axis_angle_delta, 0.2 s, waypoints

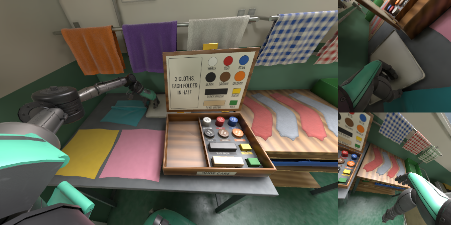R 403 -377 339, 0 0 -100, 100 0 0, 96, tips 15 -12 123, 21 106 124, 4 106 125, -13 107 122, -28 104 102. L 599 420 20, 10 13 -99, -46 88 7, 32, tips 15 -18 124, 21 -63 125, 4 -68 125, -13 -62 122, -28 -64 109. Base. Head 26 35. Camera 137 38 492, 65 36 -67, 43 -90 -6

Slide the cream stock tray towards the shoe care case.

right position: 0.1 0.0 0.0
left position: 0.1 -0.1 -0.3; rotation: 0.75 0.62 0.23 2.1; gripper: 2.9; thumb: 0.0 -0.4 -0.1; index: 0.0 -0.3 0.1; middle: 0.0 0.0 0.0; ring: 0.0 0.0 0.0; little: 0.0 -0.1 0.0
